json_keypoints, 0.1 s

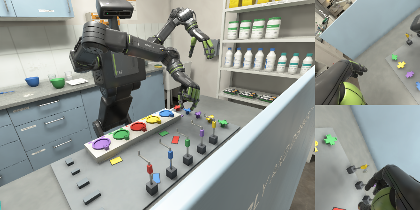R 557 -15 143, 12 -38 -92, 96 28 1, 15, tips 15 26 124, 15 68 125, 6 43 74, -10 40 66, -21 39 59. L 414 259 300, 0 0 -100, -100 0 0, 96, tips 15 12 123, 21 -106 124, 4 -106 125, -13 -107 122, -28 -104 102. Base. Camera 961 -511 423, -70 59 -39, 66 75 -6
{"right": {"points": [542.9, 30.4, 253.1, 540.2, -19.4, 142.6, 573.3, -9.8, 142.8], "thumb": [14.9, 26.0, 124.0], "index": [15.4, 67.7, 125.5], "middle": [6.4, 43.3, 74.1], "ring": [-9.7, 39.9, 65.9], "little": [-21.4, 39.0, 59.3]}, "left": {"points": [414.3, 259.0, 419.6, 356.2, 258.6, 299.7, 472.2, 258.8, 299.5], "thumb": [15.0, 12.0, 123.1], "index": [21.1, -105.6, 124.2], "middle": [4.0, -106.2, 125.3], "ring": [-12.6, -106.9, 121.5], "little": [-28.2, -104.4, 102.2]}, "base": [0.0, 0.0, 0.000]}

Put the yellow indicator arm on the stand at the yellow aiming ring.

{"right": {"points": [550.0, 31.6, 259.5, 564.0, -17.3, 149.4, 592.6, 2.8, 149.6], "thumb": [15.0, 25.8, 124.0], "index": [15.3, 68.2, 125.4], "middle": [6.4, 43.4, 74.1], "ring": [-9.7, 40.3, 65.8], "little": [-20.8, 38.9, 58.7]}, "left": {"points": [414.4, 259.0, 419.7, 356.3, 258.7, 299.8, 472.3, 258.9, 299.7]}}
